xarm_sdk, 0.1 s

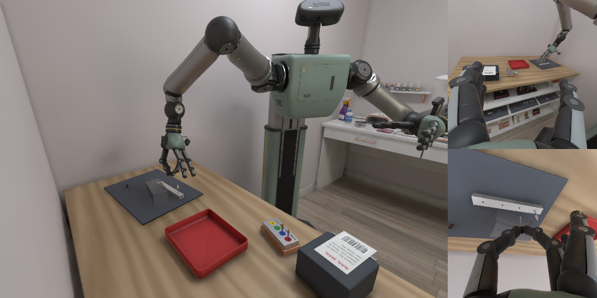R 205 -652 100, 30 -15 -94, 63 77 8, 1, tips 0 -11 145, 23 85 143, 0 8 147, -23 78 145. L 479 49 267, 0 -100 -7, -100 -1 5, 126, tips 0 76 145, 23 -74 147, 0 -74 147, -23 -74 147. Base. Camera 988 -640 453, -92 23 -33, 25 97 -1
right.set_servo_cartesian([205.4, -652.1, 100.0, 175.4, 19.0, 139.5])
right.set_gripper_position(6)
right.move_thumb(0.0, -10.8, 144.7)
right.move_index(23.0, 84.7, 142.6)
right.move_middle(0.0, 7.7, 146.5)
right.move_ring(-23.0, 78.2, 144.9)
left.set_servo_cartesian([478.7, 49.2, 266.7, 141.9, -84.9, -51.6])
left.set_gripper_position(850)
left.move_thumb(0.0, 75.7, 144.9)
left.move_index(23.0, -74.1, 146.5)
left.move_middle(0.0, -74.1, 146.5)
left.move_ring(-23.0, -74.1, 146.5)
base.move(0.0, 0.0, 0.0)

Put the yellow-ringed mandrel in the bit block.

right.set_servo_cartesian([207.0, -651.1, 105.9, 175.4, 19.0, 139.5])
right.set_gripper_position(0)
right.move_thumb(0.0, -4.6, 142.0)
right.move_index(23.0, 84.6, 142.6)
right.move_middle(0.0, -2.3, 141.6)
right.move_ring(-23.0, 78.5, 144.9)
left.set_servo_cartesian([478.8, 49.1, 266.6, 142.4, -84.9, -52.1])
